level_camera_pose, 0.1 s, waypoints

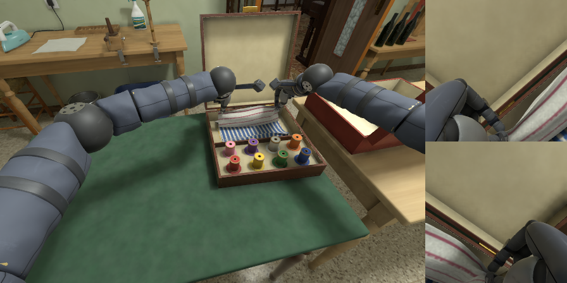R 243 422 610, -2 99 16, -11 -16 98, 0, tips 15 40 123, 17 53 124, 7 45 63, -11 43 56, -22 42 51. L 35 413 577, 0 99 15, 1 15 -99, 0, tips 15 -39 123, 17 -52 124, 7 -45 63, -10 -43 56, -22 -42 51. Base. Head 2 45. Camera 1319, 0 71 71, 100 0 0
R561605402498599516489484598000t500500500i500500500m500500500r500500500l500500500 L509603394500599515501515401000t500500500i500500500m500500500r500500500l500500500 B500500500 E500500

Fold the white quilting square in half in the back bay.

R561608400498599514489486598000t502508498i502492497r501500500 L509606391500599512501512401000t500490497i502507497m500500501 E497503
